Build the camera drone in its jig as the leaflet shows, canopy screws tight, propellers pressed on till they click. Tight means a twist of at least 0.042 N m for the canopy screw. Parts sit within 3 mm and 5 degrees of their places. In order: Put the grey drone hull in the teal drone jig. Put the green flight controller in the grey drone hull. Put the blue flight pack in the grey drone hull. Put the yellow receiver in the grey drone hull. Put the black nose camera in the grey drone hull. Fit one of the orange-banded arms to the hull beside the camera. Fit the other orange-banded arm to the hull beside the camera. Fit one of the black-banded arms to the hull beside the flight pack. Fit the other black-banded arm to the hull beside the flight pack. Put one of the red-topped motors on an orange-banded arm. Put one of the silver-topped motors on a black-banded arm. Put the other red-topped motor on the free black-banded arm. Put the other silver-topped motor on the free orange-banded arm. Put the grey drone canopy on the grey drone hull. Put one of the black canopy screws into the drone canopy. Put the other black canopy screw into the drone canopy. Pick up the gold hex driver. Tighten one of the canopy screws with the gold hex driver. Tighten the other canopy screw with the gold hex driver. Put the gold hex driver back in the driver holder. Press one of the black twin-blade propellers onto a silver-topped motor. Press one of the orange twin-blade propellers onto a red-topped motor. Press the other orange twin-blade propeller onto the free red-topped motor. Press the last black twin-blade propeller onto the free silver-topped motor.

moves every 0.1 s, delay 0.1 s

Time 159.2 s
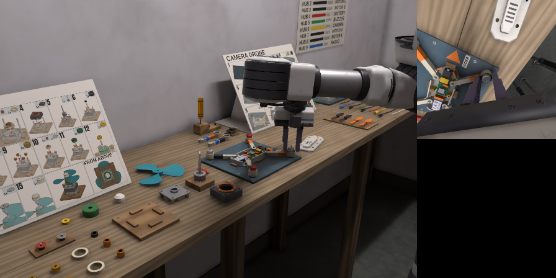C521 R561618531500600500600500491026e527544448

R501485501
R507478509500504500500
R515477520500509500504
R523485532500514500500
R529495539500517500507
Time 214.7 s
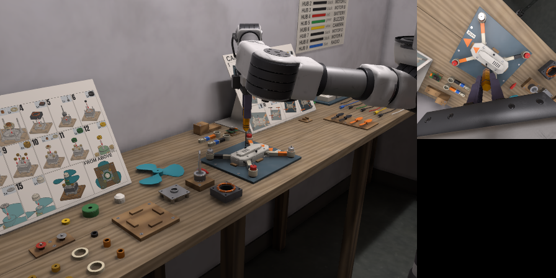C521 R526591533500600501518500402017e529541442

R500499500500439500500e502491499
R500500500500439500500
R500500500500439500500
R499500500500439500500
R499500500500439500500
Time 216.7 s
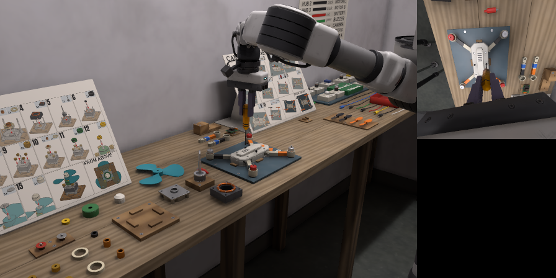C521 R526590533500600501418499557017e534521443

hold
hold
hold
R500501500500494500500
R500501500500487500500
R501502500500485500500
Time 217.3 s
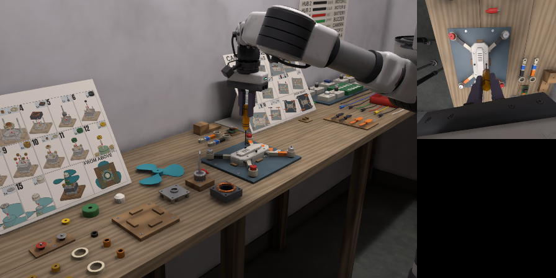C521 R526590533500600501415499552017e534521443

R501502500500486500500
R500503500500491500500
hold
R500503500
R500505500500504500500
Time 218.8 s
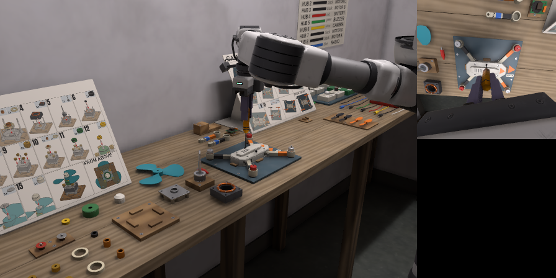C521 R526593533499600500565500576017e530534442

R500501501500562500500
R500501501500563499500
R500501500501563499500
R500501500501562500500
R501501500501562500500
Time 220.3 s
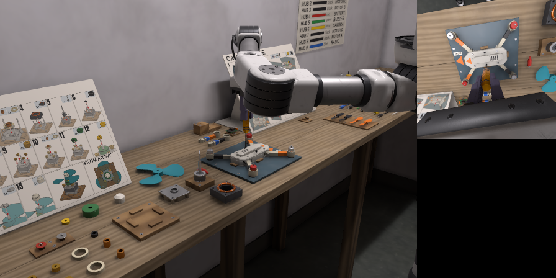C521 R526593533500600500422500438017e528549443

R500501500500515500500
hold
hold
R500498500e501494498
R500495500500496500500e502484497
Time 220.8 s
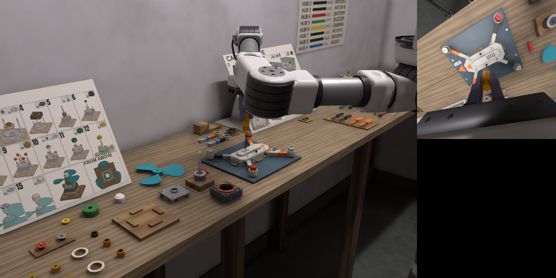C521 R526593533500600500414500449017e528550444

R500494500500475500500e502480498
R500496500501453500500e502482498
R500500500501442500500
R500501500500440500500
R500500500500439500500
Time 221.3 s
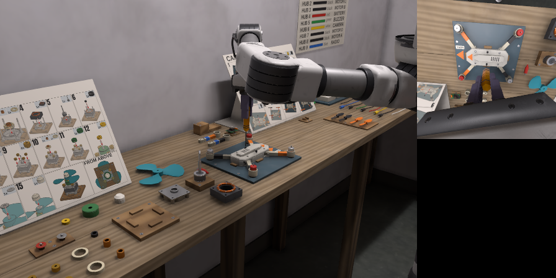C521 R526591533500600501473501404017e529541442

R500499501500439500500
R500499500500439500500
R500499500500439500500
R500500500500439500500
R500500501500440500500
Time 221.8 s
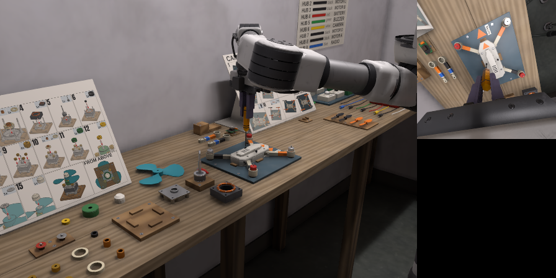C521 R526591533500600501565500424017e530536442

R500500500500440500500e502494500
R500500500501439500500
R500500500501439500500
R499499500500439500500
R499499500500439500500
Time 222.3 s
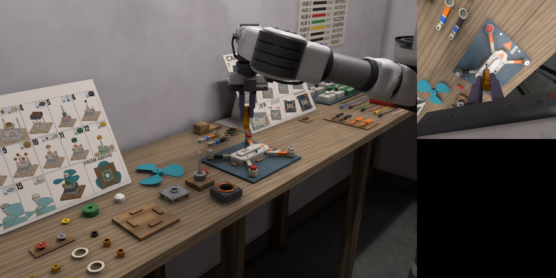C521 R526591533500600501597500522017e531531442

R499500499500439500500
R500500499500439500500e504488501
R500499499500439500500e502494501
R500498500500439500500e498506500
R500498500500439500500e499503500
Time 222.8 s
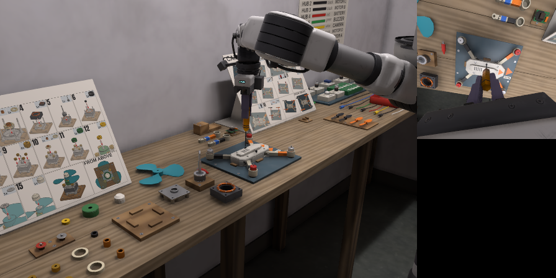C521 R526591533499600501525499597017e533524442

R500499500500439500500e499501501
R500498499500439500500e499502502
R501498500500439500500
R500499499500443500500
R500499500500464500500
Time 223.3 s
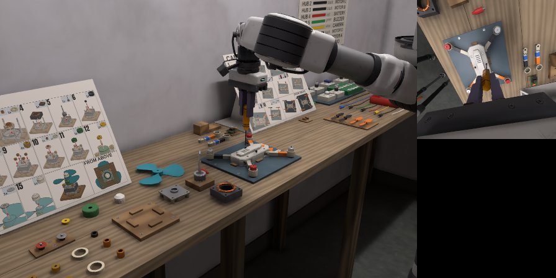C521 R526590533499600500426499567017e533525442

R500499500500486500500
hold
R500500500
R500500500500500500500
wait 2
R500500500500505500500
R500501500500512500500
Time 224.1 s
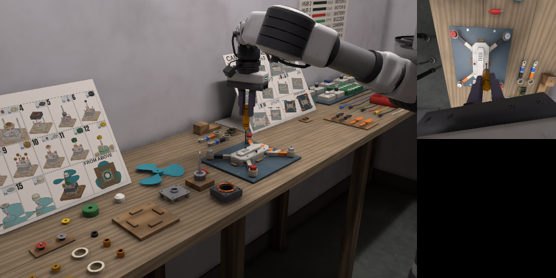C521 R526590533499600500413499550017e534521443

R500501500500523500500
R500502500500532500500
R500502500500537500500
R500502500500537500500e495516499
R500501500500528500500
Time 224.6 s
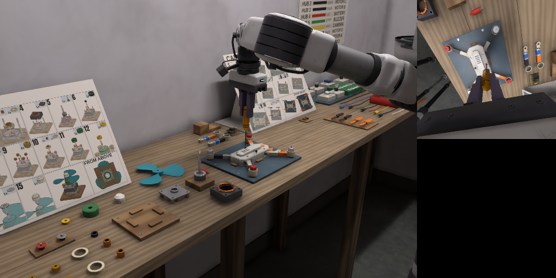C521 R526591533499600501442499581017e533525442

R500501500500518500500
R500501500500509500500
R500502500
R500504500
R500505500500504500500
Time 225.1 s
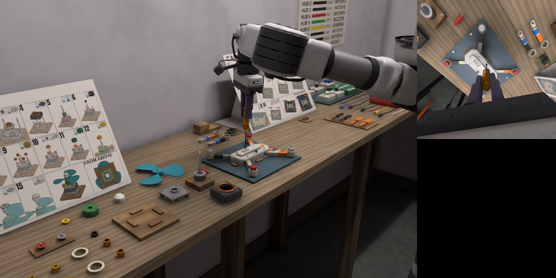C521 R526592533499600501469499595017e532529442

R500504500500523500500
R500503501500544500500
R500502501500555500500
R500502501500558500500
R500502500500558500500
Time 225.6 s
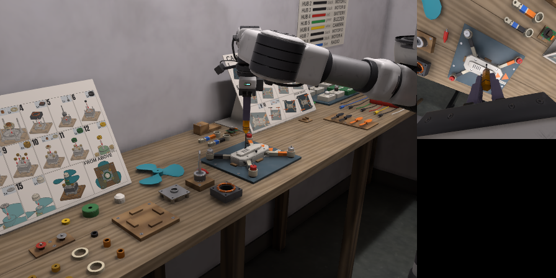C521 R526593533499600500520500598017e530533442

R500502500500558500500
R500502500500558500500
R500502501500559500500
R500502501500559499500
R500502501500558499500e497516502
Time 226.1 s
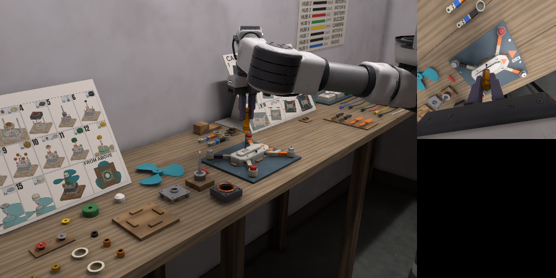C521 R526593533499600501595501533017e529538442

R500502500500558500500
R501502500501558500500
R500502500501558499500
R500502501500559499500
R500502501500559500500
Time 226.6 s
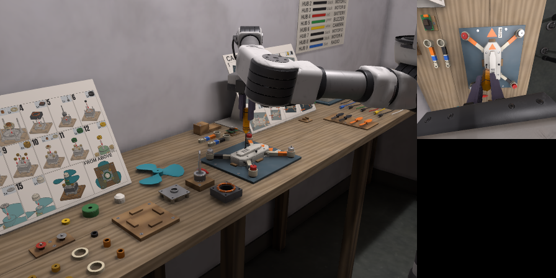C521 R526593533500600501576501436017e528544442

R501502500500558500500
R501503500500558500500
R500503500500558500500
R500504500500559499500
R500504500500559499500
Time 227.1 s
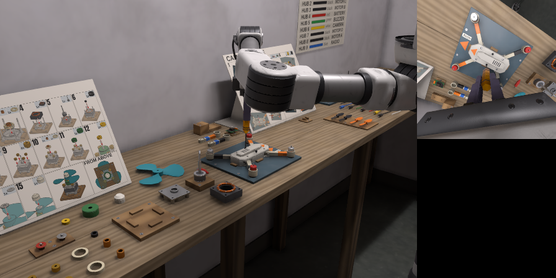C521 R527593533500600500483500401017e528547443

R500505500500558500500e499512503
R500505500500554500500e500510501
R500500500500535500500
R500496500500511499500e501487500
R500495501500480500500e502475497
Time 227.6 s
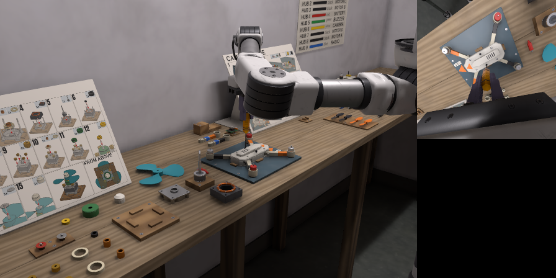C521 R526593533500600500412500453017e528550443

R500496500500456500500
R501499500500444500500
R500499501500442500500
R500499500500442500500
R500498500501441500500
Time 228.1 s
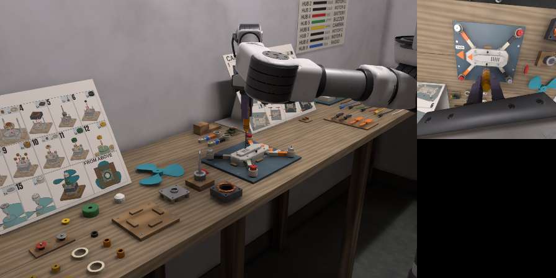C521 R526591533500600500473500404017e529540443

R500498500501441500500
R500498500500442500500
R500499500500442500500
R500498500500445500500
R500499500500465500500
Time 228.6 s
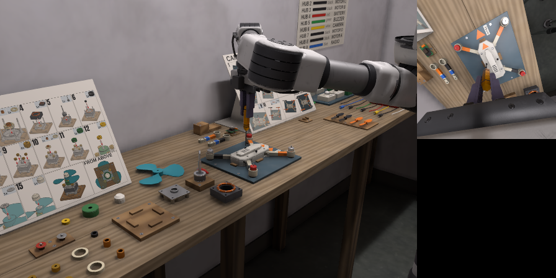C521 R527591533500600501562501421017e530535442

R499499500500486500500
hold
R500500500
hold
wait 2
R500500500500491500500
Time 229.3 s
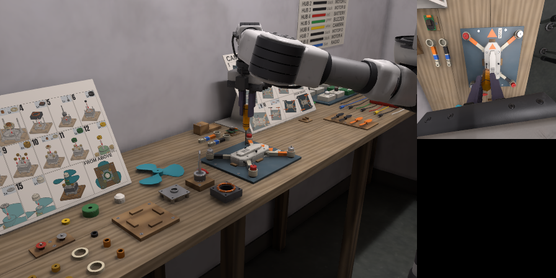C521 R526590533500600501583501444017e530533442

R500500500500481500500
R500500500500466500500
R500500500500454500500
R500500499500446500500
R500501499500444500500
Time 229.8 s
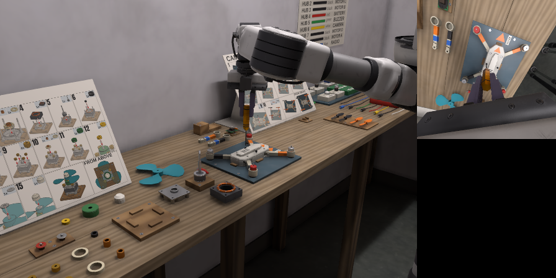C521 R526591533500600501600500496017e532528442

R500501499500444500500
R500500500500444500500e502494501
R500500500500443500500e499503501
R499500500500443500500
R500501500500444500500e500500501
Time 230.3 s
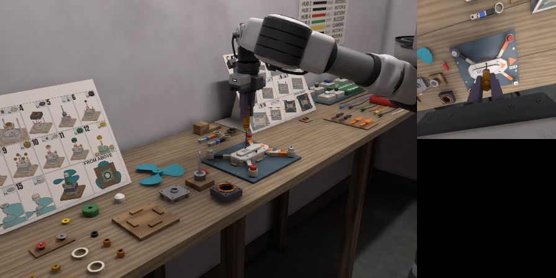C521 R526591533500600501565500576017e533525442

R500501500500444501500e499503501
R500501500500444501500
R500500500500443500500e500499501
R500500500500444500500e499503500
R500500500500447500500
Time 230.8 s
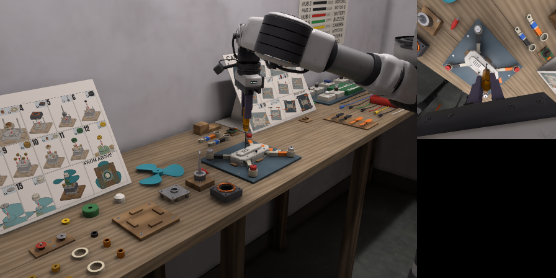C521 R526591533499600500470499595017e533525442

R500501500500459500500
R500500500500472500500
R500501500500486500500
R500502500500495500500
R500504500
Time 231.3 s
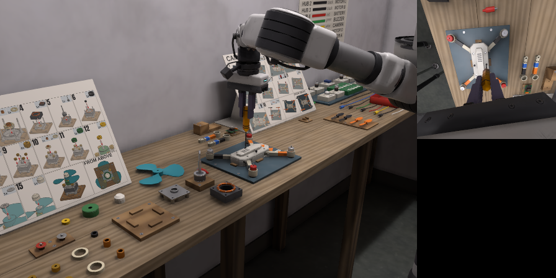C521 R526592533500600500419499558017e534522443

R500505500500503500500
R500505500500519500500
R500505500500537500500
R500506500500547500500e494519499
R500506500500549500500
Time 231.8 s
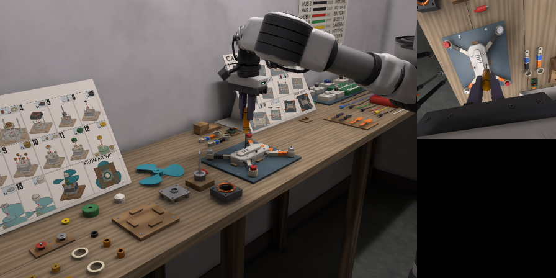C521 R526593533499600500435499576017e533525443

R500506500500549500500
R500506500500550499500
R500506500500550499500
R500506500500546499500
R500506500500530500500
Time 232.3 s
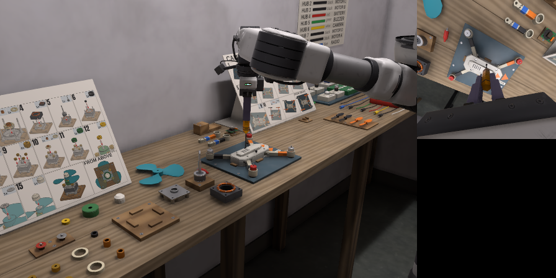C521 R526593533499600501524499597017e531532442

R500506500500513500500
hold
hold
R500503500500488500500
R500501500500476500500
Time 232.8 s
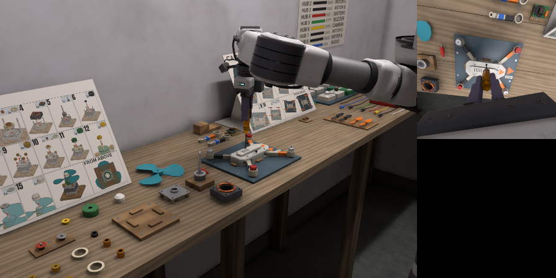C521 R526593533499600501541499591017e530533442

R500498500500480500500
R500495500
R500495500
hold
hold
